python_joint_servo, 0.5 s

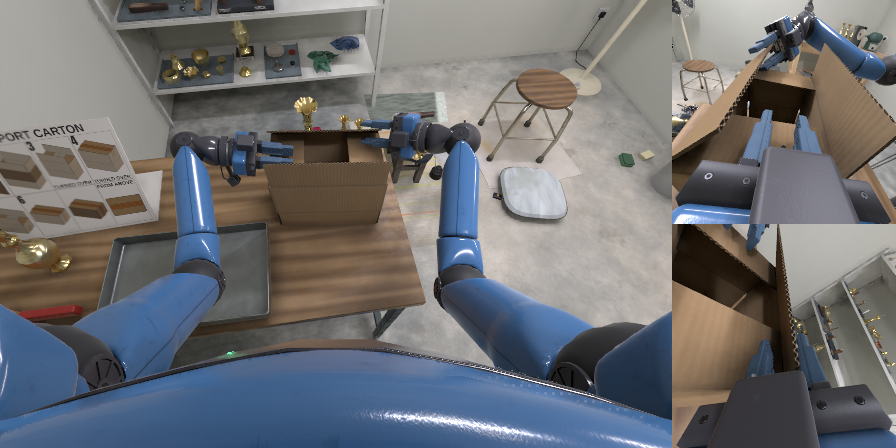R joints 7 23 86 68 -79 -129, 655 -80 240, 41 86 -30, 54 4 84, 32. L joints 14 25 76 81 -103 -80, 582 115 233, 5 -98 -19, -100 -5 1, 30. Torso joints 729. Base. Head 0 62. Camera 96 0 805, 47 0 -88, 0 -100 0
right.servo_j([0.118, 0.396, 1.494, 1.179, -1.375, -2.247])
right.gripper.move(0.032)
left.servo_j([0.236, 0.435, 1.334, 1.421, -1.790, -1.397])
left.gripper.move(0.030)
torso.move(0.729)
base.move(0.000, 0.000, 0.000)
head.move(-0.001, 1.081)

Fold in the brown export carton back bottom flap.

right.servo_j([0.119, 0.394, 1.488, 1.181, -1.372, -2.254])
right.gripper.move(0.031)
left.servo_j([0.236, 0.459, 1.661, 1.187, -1.817, -1.062])
